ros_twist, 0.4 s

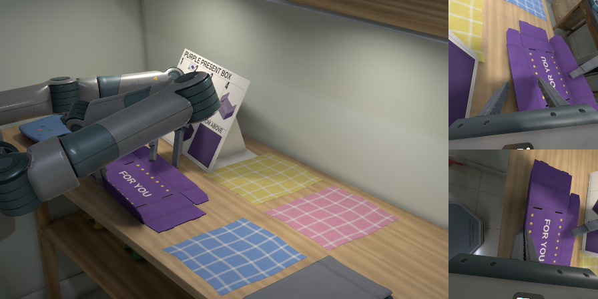R 455 13 865, 34 30 -89, 94 -17 30, 2. L 674 5 846, -54 -40 -74, -83 12 54, 79. Base. Camera -564 -1524 1754, 64 65 -41, 71 -71 -3

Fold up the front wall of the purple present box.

right_twist: {linear: {x: -0.001, y: 0.003, z: 0.001}, angular: {x: 0.00, y: 0.00, z: 0.00}}
right_gripper: {position: 0.000}
left_twist: {linear: {x: -0.011, y: 0.000, z: -0.008}, angular: {x: 0.00, y: 0.01, z: 0.00}}
left_gripper: {position: 0.067}
cmd_vel: {linear: {x: 0.000, y: 0.000}, angular: {z: 0.000}}
